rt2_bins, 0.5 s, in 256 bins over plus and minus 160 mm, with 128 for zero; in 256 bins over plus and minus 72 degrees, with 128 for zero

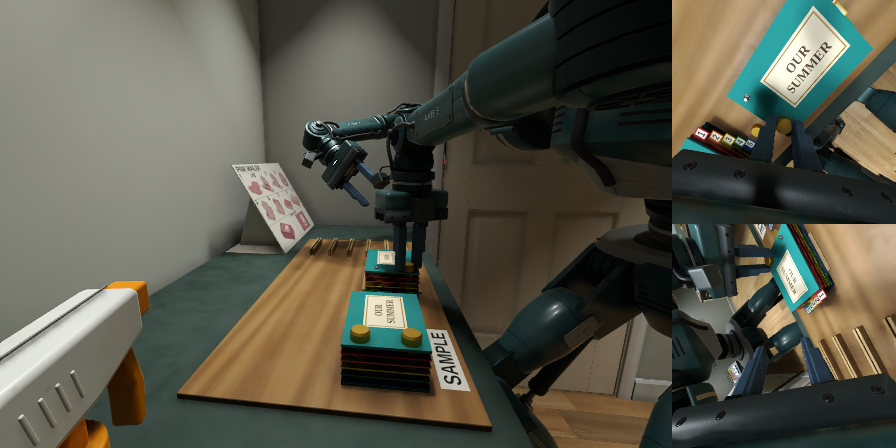R 382 -283 812, -51 59 -62, 47 -41 -78, 42. L 370 -84 716, 0 0 -100, -99 -12 0, 20. Base. Camera 578 390 887, -17 -96 -21, -98 17 0

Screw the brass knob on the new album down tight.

0 128 128 128 128 128 128 157 128 128 129 128 128 132 173 128 128 128
